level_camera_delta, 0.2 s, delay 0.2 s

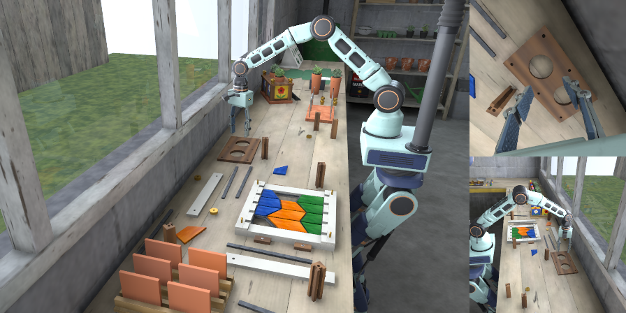R 28 598 1511, 0 100 0, -80 0 59, 65. Base. Camera 708, 0 43 90, 100 -1 0

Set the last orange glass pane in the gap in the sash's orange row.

R500500500 B500507500
